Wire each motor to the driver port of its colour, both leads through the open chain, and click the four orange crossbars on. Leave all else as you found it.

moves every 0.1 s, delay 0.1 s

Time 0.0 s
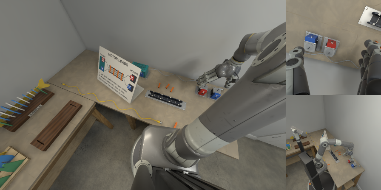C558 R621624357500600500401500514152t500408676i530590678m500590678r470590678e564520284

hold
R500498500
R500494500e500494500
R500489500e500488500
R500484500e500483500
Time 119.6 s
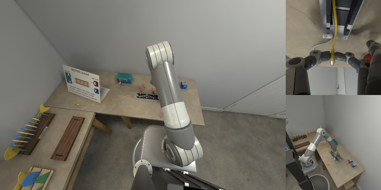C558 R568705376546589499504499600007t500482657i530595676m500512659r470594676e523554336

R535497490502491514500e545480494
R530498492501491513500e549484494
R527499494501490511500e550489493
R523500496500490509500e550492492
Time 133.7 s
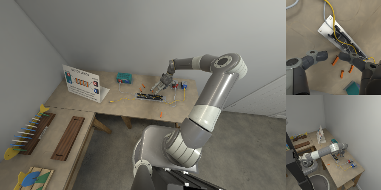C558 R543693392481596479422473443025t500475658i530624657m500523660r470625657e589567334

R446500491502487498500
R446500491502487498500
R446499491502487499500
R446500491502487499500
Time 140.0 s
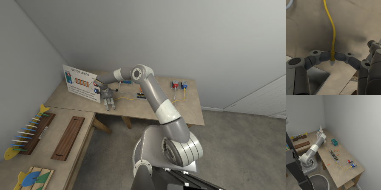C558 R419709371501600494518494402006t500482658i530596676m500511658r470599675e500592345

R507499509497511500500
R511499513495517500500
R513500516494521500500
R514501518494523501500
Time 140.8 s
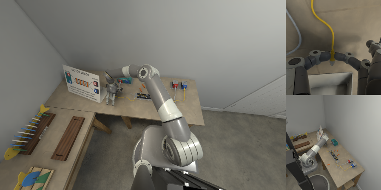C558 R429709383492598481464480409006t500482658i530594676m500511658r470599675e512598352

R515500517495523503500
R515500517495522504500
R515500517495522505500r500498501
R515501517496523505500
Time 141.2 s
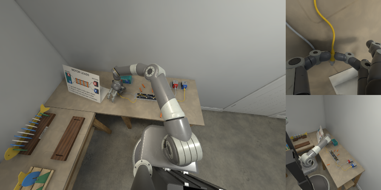C558 R435709391480595478436470429006t500482658i530594676m500512659r470597675e523599355

R515501517496523505500
R515500516496522505500
R516500516497522506500
R515500516498523506500
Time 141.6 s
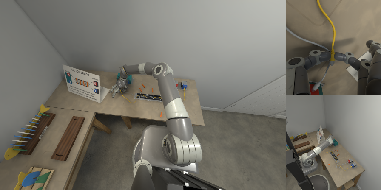C558 R441710398466592482418461457006t500482658i530594676m500512659r470595676e535598357

R515500516498523506500e531499501
R515500516499522506500
R515500516499522507500
R515500519500522506500
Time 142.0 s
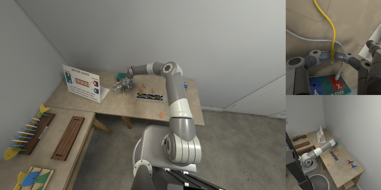C558 R448709406453588494412453489006t500482658i530594676m500512659r470595676e547597357

R514501522500520505500
R510502523501512504500
R506503522501505502500
R503502514
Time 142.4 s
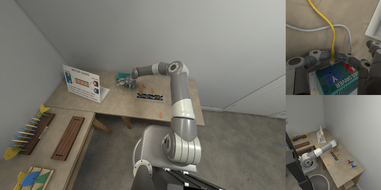C558 R453710416447585506416447510006t500482658i530594676m500512659r470595676e551598357

hold
R500499500
Rt500514490m500482491
hold
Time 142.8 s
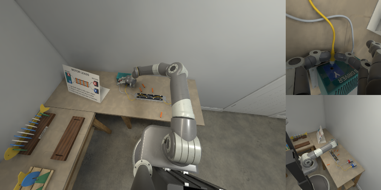C558 R453710418447585507416447510006t500482658i530594676m500512659r470595676e551599357

hold
R499500500t500514492m500480490
hold
hold
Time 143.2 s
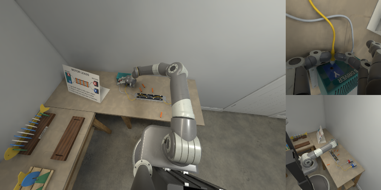C558 R453710418447585507416447510005t500483657i530594676m500512660r470595676e551599357

hold
hold
Rt500514491i500511495m500480488r500513493
Ri500513493
Ri500513493r500513493
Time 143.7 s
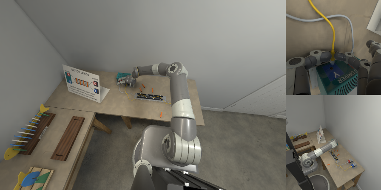C558 R453710418447585507416447510005t500483657i530599674m500512660r470600674e551599357

Ri500513492r500513492
Ri500513492r500513491
Ri500512491r500512491
Ri500510492r500511491
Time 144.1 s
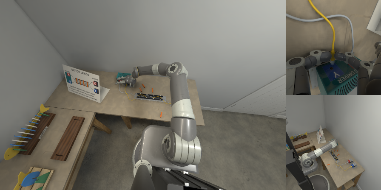C558 R453710418447585507416447510005t500483657i530615664m500512660r470616664e551599357

Ri500509493r500509493
hold
hold
R501500504
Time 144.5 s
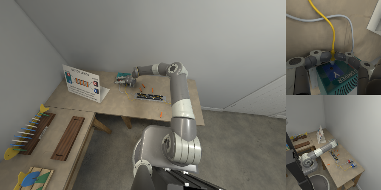C558 R453710418447585507416447510005t500483657i530626656m500512660r470626656e551599357

R502500509
R502500509
R501500506
R500500504
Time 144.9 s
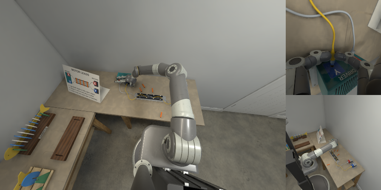C558 R453710421447585507416447510005t500483657i530626656m500512660r470625657e550601357

R500500503
R500500503
R500500502
R500500502
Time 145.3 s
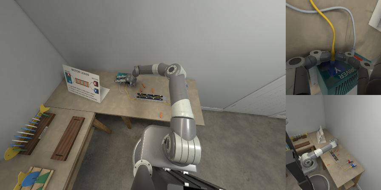C558 R453710423447585507416447510005t500483657i530626656m500512660r470625657e550602358

R500501503
R500500504
R501499506
R501499508
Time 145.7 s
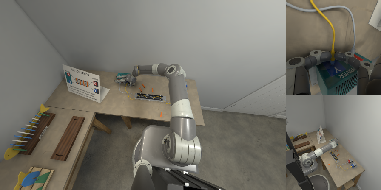C558 R453711423447585506416447510005t500483657i530626656m500512660r470625657e549603358

R502499509500500500500
R502499511
R502499512
R502499512
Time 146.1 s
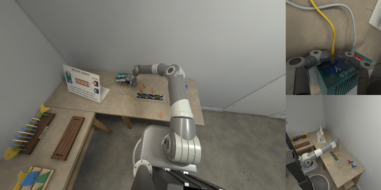C558 R453711425447585506416447511005t500483657i530626656m500512660r470625657e548604358

R502499509
R501499506
R501499504
R501499501
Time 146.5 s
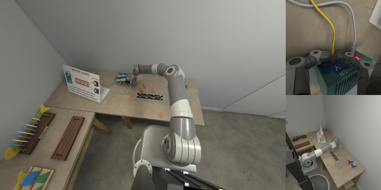C558 R453711425447585506416447511005t500483657i530626656m500511660r470625657e549604358

R500499499
R500500498
hold
hold
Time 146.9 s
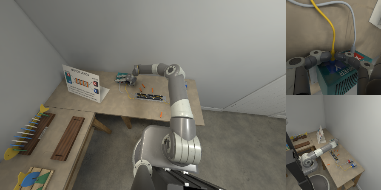C558 R453710425447585507416447510005t500483657i530626656m500512660r470625657e549603358

R500500499t500507496i500501499m500489495
Rt500499500i500501500m500499500r500501500
Rt500498500m500501500
Rt500497500m500503500
Rt500496500m500504500
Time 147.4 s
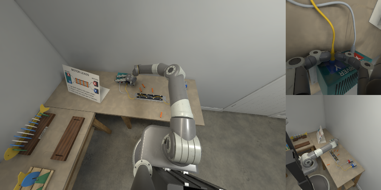C558 R453710425447585506416447510008t500482658i530626656m500513661r470625657e549603358

Rt500492501i500499500m500510500
Rt500484500i500499501m500517499
Rt500482504m500522505
Rt500482510m500520510
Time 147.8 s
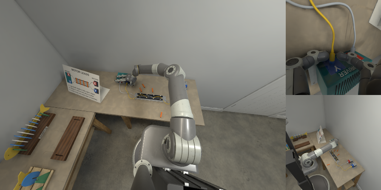C558 R453711424447585506416447510030t500472658i530625656m500525660r470625656e549603358

hold
hold
R501501500t500495504
Rt500496501
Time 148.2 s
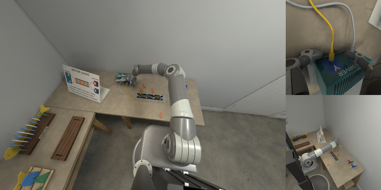C558 R453710425448585506416447510059t500460667i530625657m500541670r470625656e549602358

Rt500496500
Rt500496498
Rt500498496
Rt500498497
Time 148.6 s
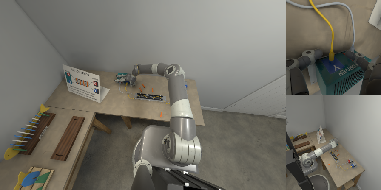C558 R453710425448585506416447510059t500460666i530625657m500541670r470625656e549603358

Rt500498499
hold
hold
R506491498t500499501
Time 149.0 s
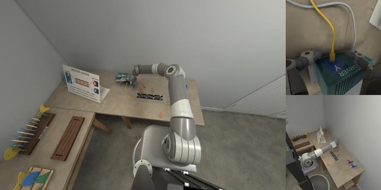C558 R453710424447585506416447510060t500459664i530625657m500541670r470625656e549603358

R511480495t500499502
R513468492t500499503
R512460489t500499503
R510454492500501499500
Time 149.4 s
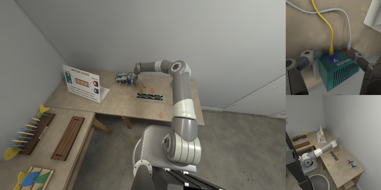C558 R458698421447585507416447510061t500457667i530625657m500541670r470625656e556591355

R509451495501503498500t500499502e509459487
R510454495503509494500e503451482
R514462493506516490500e491442476
R515473491506519489500r500499500
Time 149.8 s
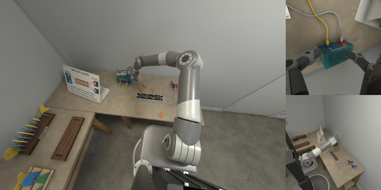C558 R464678419456588519414453520062t500456669i530625657m500541670r470625656e557569347

R515483490506519488500
R517489492505520487500
R518492492505521486500r500501500
R519494492504521486500r500500501
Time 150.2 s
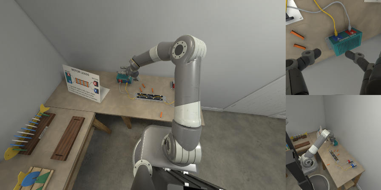C558 R472673415481591536416466543063t500456669i530625657m500541670r470625656e537548333

R520497493503522486500r500500501
R520501493502522485500r500499501
R519505493502522485500
R517508494501523485500
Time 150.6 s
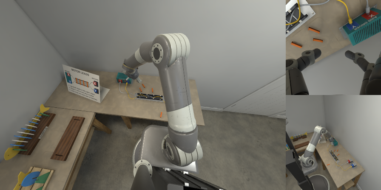C558 R482673412512591540429480568063t500456669i530625657m500541670r470624658e518544326

R516512495500523485500
R515520495498523486500
R514528495498522487500
R512538496498517489500e475541519
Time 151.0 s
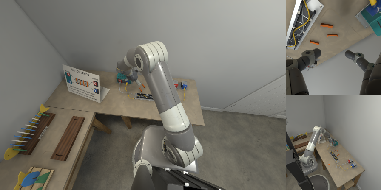C558 R490681410542586528454493589063t500456669i530625657m500541670r470624658e504556330

R509547497499510493500
R506545498500504497500
R504535498500501499500
R502520498
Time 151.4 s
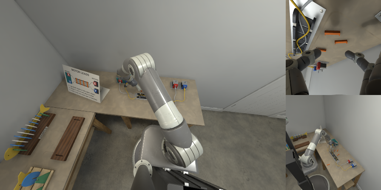C558 R493700408550584522463497593063t500456669i530625657m500541670r470624658e499571336

R501508500
hold
hold
hold
Rt500497502m500504502
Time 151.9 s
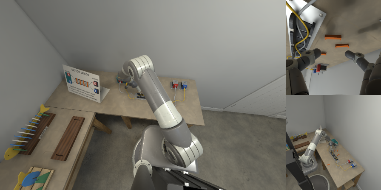C558 R493702409550584523463497593063t500456669i530625657m500541671r470624658e498572337

Rt500483508m500516507
Rt500466510m500529509
Rt500458506m500538507
Rt500469501m500534501
Rm500522498
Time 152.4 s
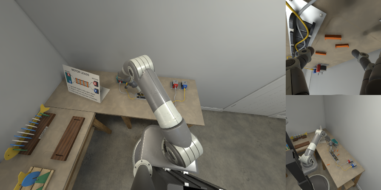C558 R493702409550584523463497593132t500421679i530625657m500576680r470624658e498572337

Rt500492498
Rt500493498m500503499
Rt500498499m500499500
R499503499499497502500t500508499m500490500
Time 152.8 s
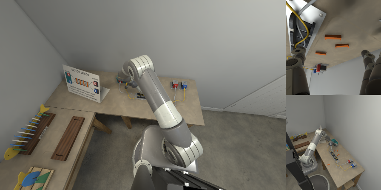C558 R493702409550584523463497593152t500408676i530625657m500590678r470624658e498572337

R499507498498494505500t500512500m500488500
R500506498499495504500t500510499m500489499
Rt500509499m500490499
R498501500t500508500m500489500
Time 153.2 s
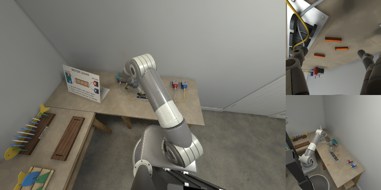C558 R492704408544586525457496590134t500420676i530625657m500577678r470624658e500571337

Rt500507500m500488500
R501500500t500506499m500487500
Rt500507499m500488500
Rt500507499m500488500
